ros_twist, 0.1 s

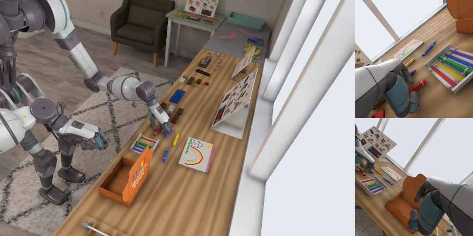R 573 -176 166, 31 2 -95, 93 22 31, 13, tips 24 35 133, 26 82 135, 9 54 93. L 694 202 0, 0 1 -100, -99 15 0, 13, tips 24 -35 133, 26 -82 135, 9 -55 93. Base. Camera 1025 -661 916, -20 73 -66, 93 36 12

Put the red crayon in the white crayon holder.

right_twist: {linear: {x: 0.000, y: 0.000, z: 0.000}, angular: {x: 0.00, y: 0.00, z: 0.00}}
right_gripper: {position: 0.013}
right_thumb: {thumb_x: 0.000, thumb_y: 0.000, thumb_z: 0.000}
right_index: {index_x: 0.000, index_y: 0.000, index_z: 0.000}
right_middle: {middle_x: 0.000, middle_y: 0.000, middle_z: 0.000}
left_twist: {linear: {x: 0.000, y: 0.000, z: 0.000}, angular: {x: 0.00, y: 0.00, z: 0.00}}
left_gripper: {position: 0.007}
left_thumb: {thumb_x: 0.000, thumb_y: -0.010, thumb_z: 0.000}
left_index: {index_x: 0.000, index_y: 0.010, index_z: 0.000}
left_middle: {middle_x: 0.000, middle_y: 0.000, middle_z: 0.000}
cmd_vel: {linear: {x: 0.000, y: 0.000}, angular: {z: 0.00}}
